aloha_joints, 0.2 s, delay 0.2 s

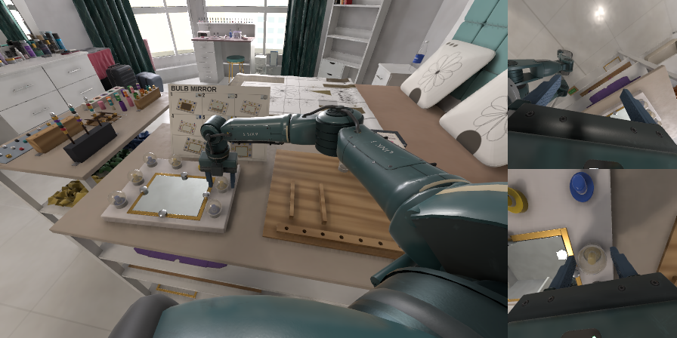R joints 81 25 -95 70 -94 77 73, 557 -137 859, 1 3 -100, -46 -89 -3, 64. L joints 132 80 -108 128 110 -103 144, 311 322 1086, 1 0 -100, 100 7 1, 110. Torso joints 397. Base. Head -26 42. Camera 104 -37 1332, 67 -33 -67, -44 -90 0
[2.300, 1.397, -1.885, 2.241, 1.920, -1.804, 2.509, 1.00, 1.416, 0.432, -1.660, 1.221, -1.641, 1.351, 1.280, 0.58, 0.397, 0.000, 0.000, 0.000, -0.456, 0.733]

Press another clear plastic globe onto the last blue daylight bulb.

[2.300, 1.396, -1.885, 2.242, 1.920, -1.803, 2.511, 1.00, 1.474, 0.506, -1.637, 1.310, -1.620, 1.403, 1.288, 0.58, 0.398, 0.000, 0.000, 0.000, -0.455, 0.733]
